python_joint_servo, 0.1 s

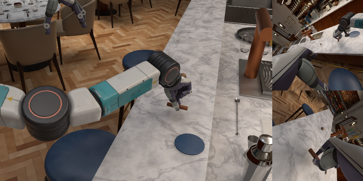R joints 71 35 -56 51 75 -58 -42, 726 -292 44, 19 -19 -96, 71 71 0, 0, tips 15 40 122, 15 66 123, 7 35 81, -9 29 71, -17 31 62. L joints 124 18 -93 107 85 -87 90, 447 -60 285, 0 0 -100, -100 0 0, 93, tips 15 10 122, 21 -103 119, 4 -105 123, -13 -106 119, -28 -101 98. Torso joints 592. Camera 262 -874 572, 39 74 -54, 89 -46 0
right.servo_j([1.243, 0.603, -0.984, 0.896, 1.302, -1.017, -0.737])
right.gripper.move(0.000)
right.move_thumb(0.015, 0.040, 0.122)
right.move_index(0.015, 0.066, 0.123)
right.move_middle(0.007, 0.035, 0.081)
right.move_ring(-0.009, 0.029, 0.071)
right.move_little(-0.017, 0.031, 0.062)
left.servo_j([2.158, 0.307, -1.626, 1.867, 1.490, -1.518, 1.566])
left.gripper.move(0.093)
left.move_thumb(0.015, 0.010, 0.122)
left.move_index(0.021, -0.103, 0.119)
left.move_middle(0.004, -0.105, 0.123)
left.move_ring(-0.013, -0.106, 0.119)
left.move_little(-0.028, -0.101, 0.098)
torso.move(0.592)

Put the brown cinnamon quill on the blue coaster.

right.servo_j([1.245, 0.604, -0.983, 0.896, 1.302, -1.020, -0.735])
right.move_thumb(0.015, 0.046, 0.120)
right.move_index(0.016, 0.063, 0.122)
right.move_middle(0.006, 0.033, 0.078)
right.move_ring(-0.009, 0.029, 0.069)
right.move_little(-0.017, 0.031, 0.063)
